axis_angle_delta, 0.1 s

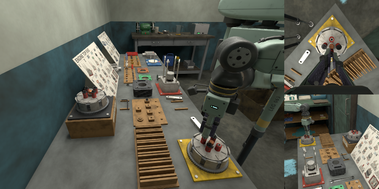R 538 23 110, 0 0 -100, 98 18 0, 5. Base. Camera 903 116 431, -58 -64 -51, -75 67 1

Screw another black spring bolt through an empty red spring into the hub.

position: 0.0 0.0 -0.3; gripper: 0.0
base: 0.0 0.0 0.0
